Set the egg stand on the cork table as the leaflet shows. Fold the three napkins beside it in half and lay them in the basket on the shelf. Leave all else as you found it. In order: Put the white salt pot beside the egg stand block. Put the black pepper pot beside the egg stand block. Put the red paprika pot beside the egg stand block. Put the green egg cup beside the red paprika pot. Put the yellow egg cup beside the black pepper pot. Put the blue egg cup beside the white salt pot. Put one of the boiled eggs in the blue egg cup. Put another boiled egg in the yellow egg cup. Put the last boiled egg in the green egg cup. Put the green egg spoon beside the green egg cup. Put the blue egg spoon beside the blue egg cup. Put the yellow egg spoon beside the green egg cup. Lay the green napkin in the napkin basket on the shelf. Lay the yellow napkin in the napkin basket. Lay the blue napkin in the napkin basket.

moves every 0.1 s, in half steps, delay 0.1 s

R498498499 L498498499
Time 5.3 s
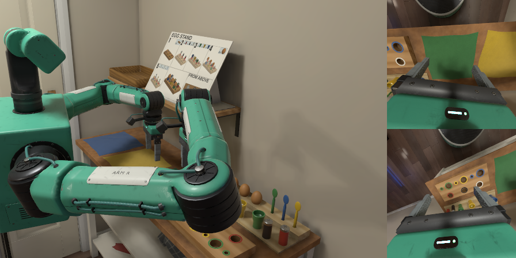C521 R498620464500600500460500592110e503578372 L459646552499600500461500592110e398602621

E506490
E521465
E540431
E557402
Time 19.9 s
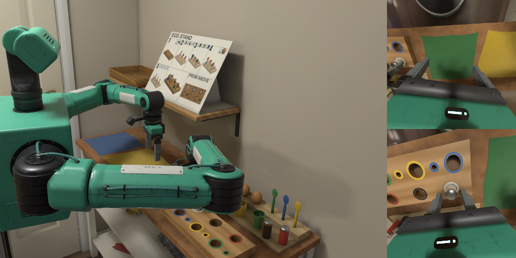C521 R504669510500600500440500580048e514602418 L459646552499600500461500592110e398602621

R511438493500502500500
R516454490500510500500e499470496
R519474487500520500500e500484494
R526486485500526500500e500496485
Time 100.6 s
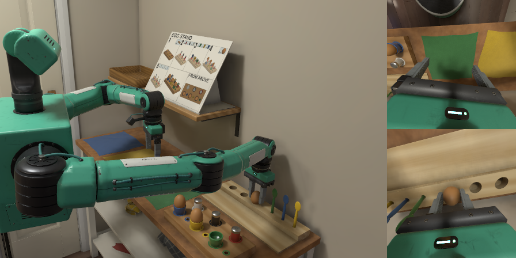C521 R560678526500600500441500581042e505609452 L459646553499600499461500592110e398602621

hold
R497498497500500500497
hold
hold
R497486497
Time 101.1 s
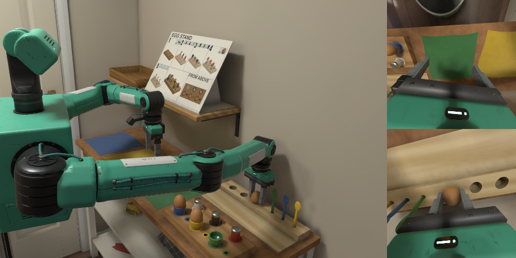C521 R561678526500600499441500581042e505609452 L459646552499600500461500592110e398602621

R497474497
R497462495
R496458492
R490456486
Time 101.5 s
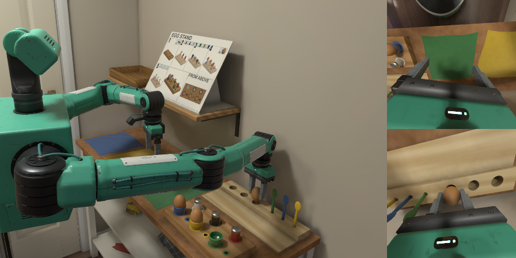C521 R560672526500600500441500581042e506607451 L459646553499600499461500592110e398602621

R482460478
R471464466
R460466454
R452466445500500500500
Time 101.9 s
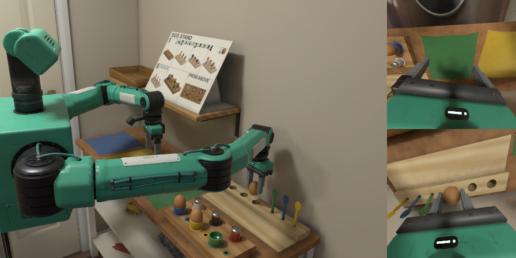C521 R555664521500600500441500581042e509602441 L459646553499600499461500592110e398602621

R449464440
R449466436e511476418
R449472434
R449480430
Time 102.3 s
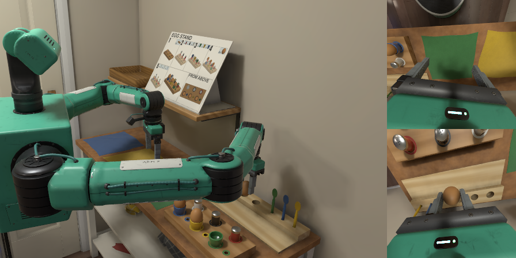C521 R545657508501600500441501581042e513597422 L459646552499600499461500592110e397602621

R448486425
R450490419500500500500
R452494418
R452498418
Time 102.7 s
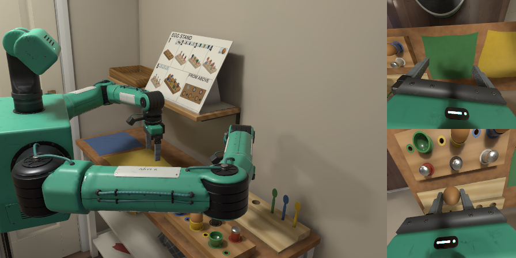C521 R534655491501600500441501581042e513594402 L459646552499600499461500592110e398602621

R452498420
R453498422
R457498428e480496431
R463502438
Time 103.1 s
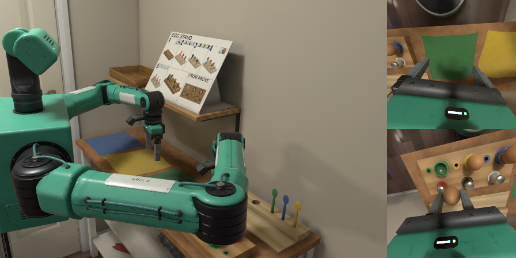C521 R524655474501600500441500581042e510594384 L459646552499600500461500592110e398602621

R470504449
R478512464
R484520476
R492528487500500500500
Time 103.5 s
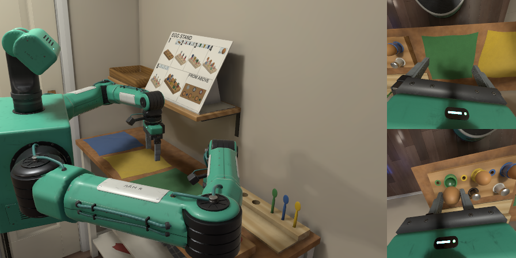C521 R518657465500600500441500581042e506595372 L459646552499600500461500592110e398602621

R495530494
R498526499
R498520499
R498512499
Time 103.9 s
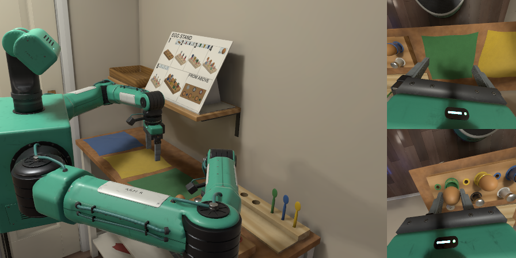C521 R518663464500600500441500581042e505598371 L459646552499600500461500592110e398602621

hold
hold
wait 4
R499498502
hold
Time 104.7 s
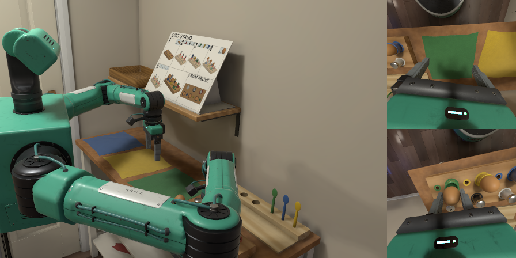C521 R518664464500600500441500581042e505598371 L459646552499600500461500592110e398602621

hold
hold
R496504499
R496510499
R498510499
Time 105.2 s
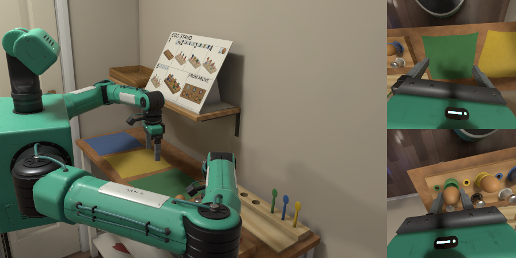C521 R517665464500600500441500581042e505599371 L459646552499600500461500592110e398602621

R499508502
R497508501
R498508499
R499508497
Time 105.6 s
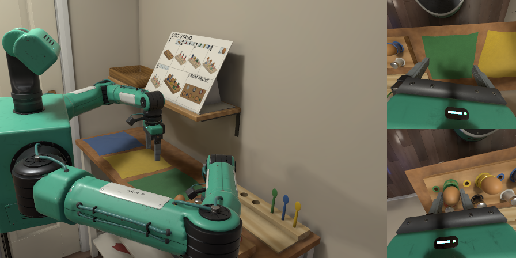C521 R517668464500600500441500581042e506600372 L459646552499600500461500592110e398602621

R499508497
R498508499
R498506499
hold
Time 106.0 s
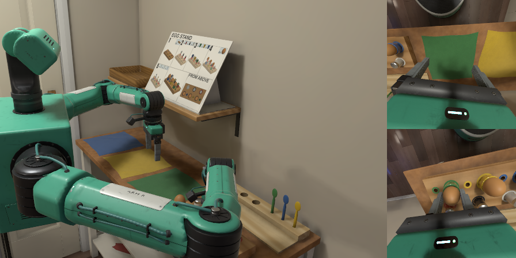C521 R518670464500600500441500581042e506601372 L459646552499600500461500592110e398602621

hold
hold
R498498499500500500512
hold
hold
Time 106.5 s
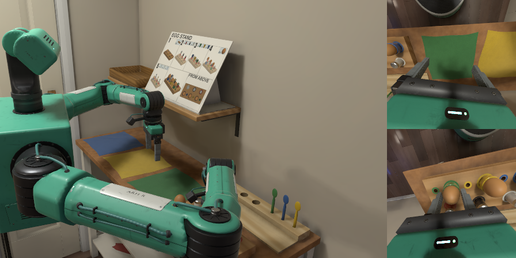C521 R518670464500600500441500581054e506601372 L459646552499600500461500592110e398602621

hold
hold
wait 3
R498486499
R498472499
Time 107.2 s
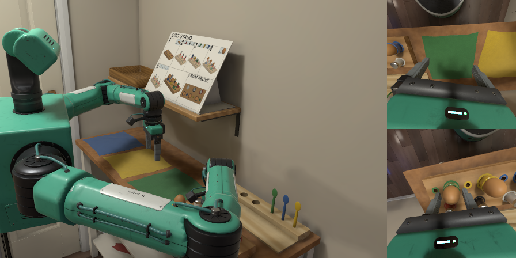C521 R517670464500600500441500581054e506601372 L459646552499600500461500592110e398602621

R498460499e499478502
R498452499
R498446499
R499450502
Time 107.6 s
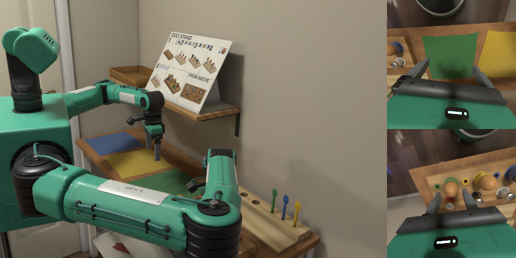C521 R518661464500600500441500581054e505597371 L459646552499600500461500592110e398602621

R506458506500504500500
R512472510500512500497
R516484516500520500500
R519490519500524500500
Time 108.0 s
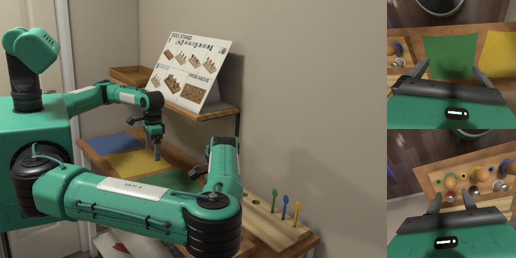C521 R520653466500600500446500584051e506594372 L459646552499600500461500592110e398602621

R523494522500528500500
R526496523500530500497
R528498525501530498500
R528498525501530498500
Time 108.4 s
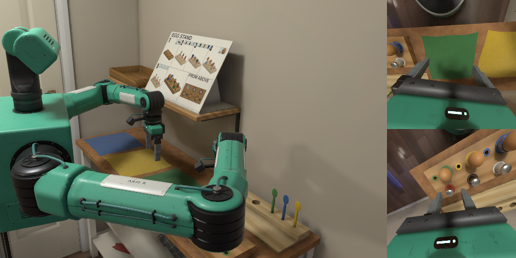C521 R525652471500600500465500594048e508593378 L459646552499600500461500592110e398602621

R528496525500530500500e510494535
R528496523500530500497
R526496523501530498500
R526498525501530498500
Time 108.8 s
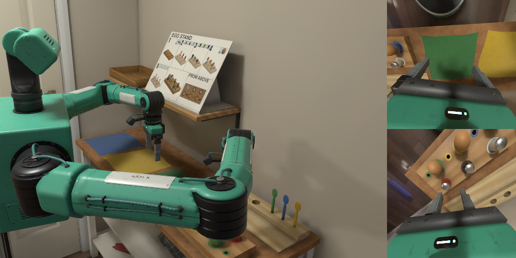C521 R532652477500600500488500599045e510592385 L459646552499600500461500592110e398602621

R528498525502530501500
R528498525502530501497
R528498523500530500500
R528498523500530500497
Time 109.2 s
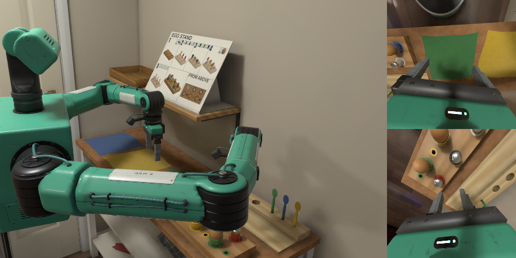C521 R539652482500600500512500599042e512593391 L459646552499600500461500592110e398602621

R526496523501530498500
R526496525501530498500
R528496525500530500500
R528498525500528500496
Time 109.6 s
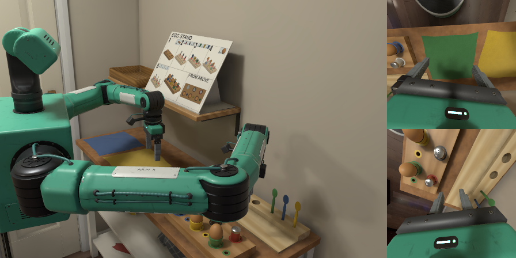C521 R545652488500600500534500594039e513593399 L459646552499600500461500592110e398602621

R528498523501530498500
R526498523501530498500
R526498523500530500500
R528498525500530500497
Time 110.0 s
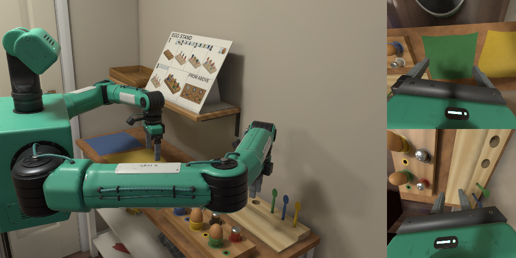C521 R552652494500600500555500584035e514593406 L459646552499600500461500592110e398602621

R528498525500530500500
R526498523501528498500
R523498520501526498500
R520498517500522500500
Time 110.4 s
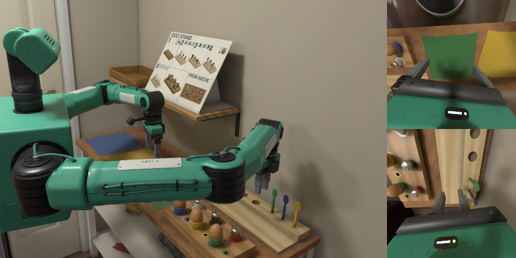C521 R558651499500600500572500569032e514593415 L459646552499600500461500592110e398602621

R518498516500516500500
R517500514501512498497
R521502515501506498497
R524502518
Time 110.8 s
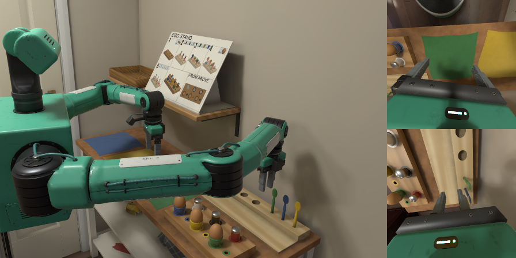C521 R563652503500600500580500560029e513594422 L459646552499600500461500592110e398602621

R525502520
R523502520
R520502517
R517502512
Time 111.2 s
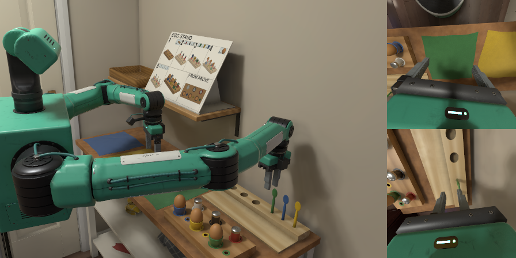C521 R568653508500600500580500560029e512595432 L459646552499600500461500592110e398602621

R509500505
hold
hold
hold
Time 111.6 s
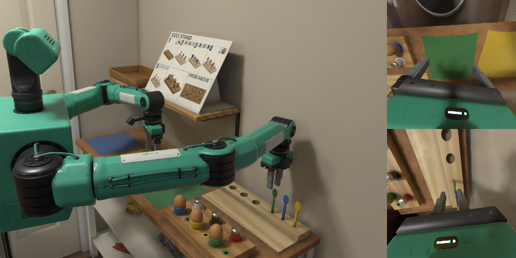C521 R570653509500600500580500560029e511595436 L459646552499600500461500592110e398602621

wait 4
R497498495
hold
hold
hold
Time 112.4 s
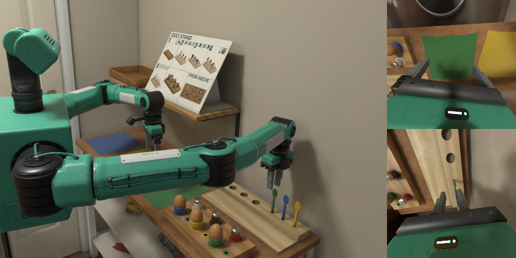C521 R570653509501600500580500560029e511595436 L459646552499600500461500592110e398602621

R504504501
R510510503
R510516503
R506520502
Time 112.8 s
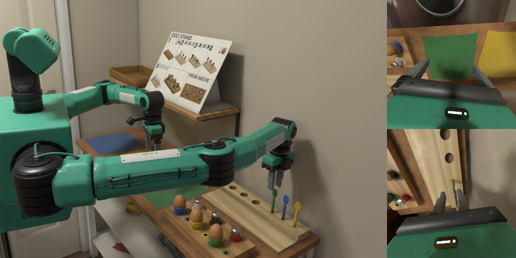C521 R572654510500600500580500560029e510596438 L459646552499600500461500592110e398602621

R502524501
R499526497
R497528497
R497530497
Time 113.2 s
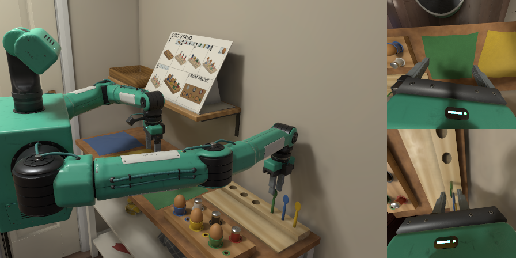C521 R573660510500600500580500560029e510599441 L459646552499600500461500592110e398602621

R496530499
R499528497
R499524497
R497520497
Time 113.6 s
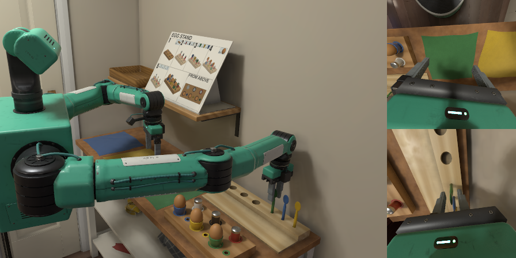C521 R573667510500600500580500560029e509603441 L459646552499600500461500592110e398602621

R497510497
hold
hold
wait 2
R497502497
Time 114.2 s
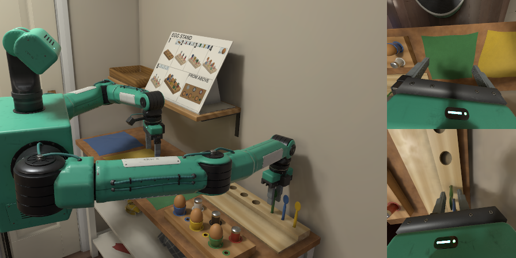C521 R573670510501600500580500560029e509604441 L459646552499600500461500592110e398602621

R497506497
R497508497
R497506497
hold
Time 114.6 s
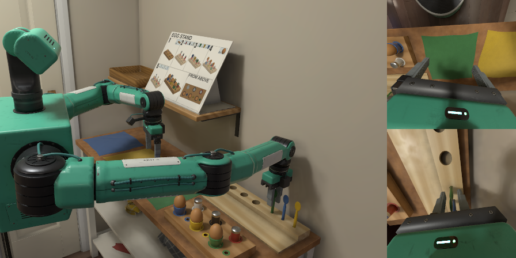C521 R573671510501600500580500560029e509605442 L459646552499600500461500592110e398602621

R497500497
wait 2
R497498497500500500497
hold
R499498497500500500493
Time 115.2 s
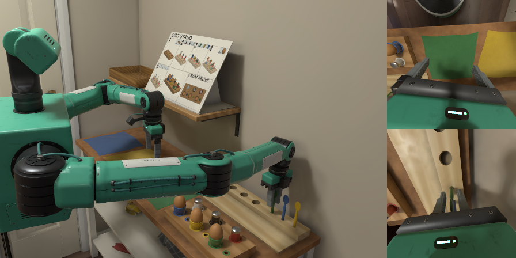C521 R573672510500600500580500560026e509605441 L459646552499600500461500592110e398602621

hold
R496498499502500501493
hold
R497498497500500500496
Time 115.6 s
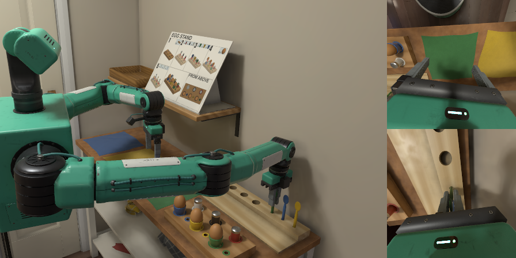C521 R573672511500600500580500560012e509606442 L459646552499600500461500592110e398602621

hold
R497496497500500500497
hold
R499498496500500500497
hold
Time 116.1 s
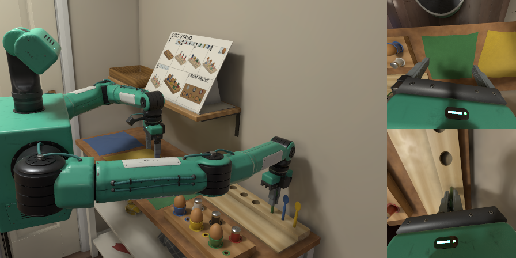C521 R573671510500600500580500560009e509605442 L459646552499600500461500592110e398602621

hold
hold
R496488499
R497476497
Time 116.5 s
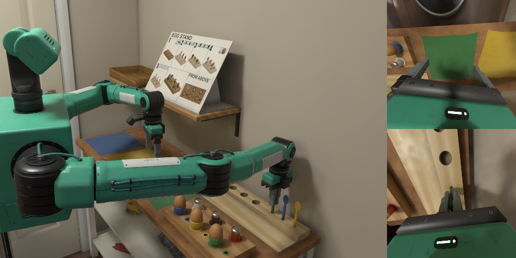C521 R573672510500600500580500560009e509606442 L459646552499600500461500592110e398602621

R497470497
R497472497
R495472496
R492472491
